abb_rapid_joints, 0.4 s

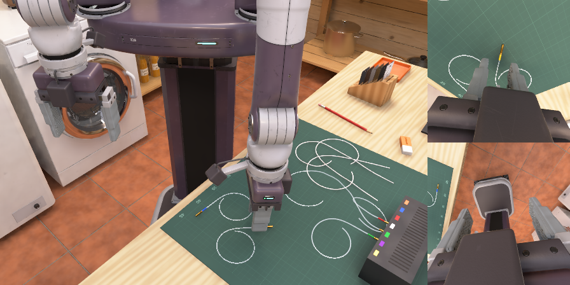R joints -12 10 40 95 0 35 12, 410 -114 196, 0 0 -100, 0 -100 0, 94. L joints 3 45 30 90 6 15 90, 442 203 36, 1 -3 -100, 99 16 0, 34. Torso joints 813. Camera 874 172 582, -76 -9 -65, -11 99 -1
T_ROB_R: MoveAbsJ [-12.2,10.5,40.4,94.6,-0.1,34.6,12.3], vmax, fine, tool0;
T_ROB_R: g_MoveTo 94.0;
T_ROB_L: MoveAbsJ [3.1,45.3,30.2,89.5,6.4,14.8,90.0], vmax, fine, tool0;
T_ROB_L: g_MoveTo 33.6;
Set_torso [812.9];

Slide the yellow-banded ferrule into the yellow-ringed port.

T_ROB_L: MoveAbsJ [3.2,45.8,30.4,89.0,7.2,14.4,89.0], vmax, fine, tool0;
